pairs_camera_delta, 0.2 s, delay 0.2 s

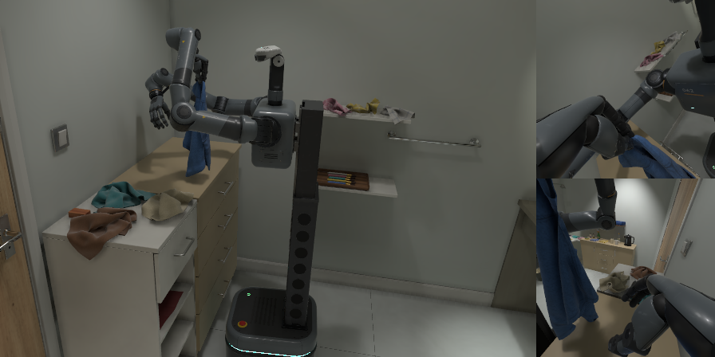R -472 -264 1981, 44 87 22, -20 33 -92, 62, tips 17 7 124, 27 86 125, 6 87 125, -16 86 121. L -288 -428 1828, 2 87 49, -52 43 -74, 0, tips 15 -39 124, 24 -50 125, 6 -52 125, -13 -48 121. Base. Camera 1735, 5 -92 -38

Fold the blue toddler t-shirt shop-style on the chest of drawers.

R: position x=+30 y=+20 z=+7 rotation rx=+0.2 ry=+1.9 rz=-7.0 grip=+1 thumb thumb_x=+0 thumb_y=+0 thumb_z=+0 index index_x=+0 index_y=+0 index_z=+0 middle middle_x=+0 middle_y=+0 middle_z=+0 ring ring_x=+0 ring_y=+0 ring_z=+0 | L: position x=+22 y=-10 z=+25 rotation rx=-0.2 ry=+2.9 rz=+1.2 thumb thumb_x=+8 thumb_y=-39 thumb_z=-22 index index_x=-2 index_y=+23 index_z=-12 middle middle_x=+0 middle_y=+11 middle_z=-6 ring ring_x=+0 ring_y=+0 ring_z=+0 | base forward=+0 left=+0 turn_left=+0.0
